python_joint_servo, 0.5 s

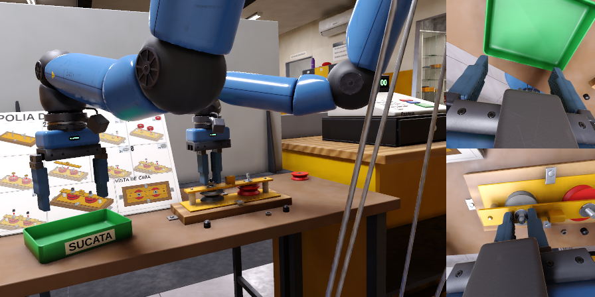R joints -18 12 89 0 -101 36, 492 -82 82, 0 0 -100, -31 -95 0, 22. L joints 1 17 86 0 -103 -1, 537 222 102, 0 0 -100, 0 -100 0, 94. Torso joints 764. Base. Camera -65 460 245, 68 -72 -12, -73 -68 -5
right.servo_j([-0.316, 0.214, 1.548, -0.005, -1.758, 0.632])
right.gripper.move(0.022)
left.servo_j([0.014, 0.289, 1.506, 0.000, -1.795, -0.014])
left.gripper.move(0.094)
torso.move(0.764)
base.move(0.000, 0.000, 0.000)

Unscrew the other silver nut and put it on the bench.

right.servo_j([-0.317, 0.219, 1.542, -0.005, -1.765, 1.781])
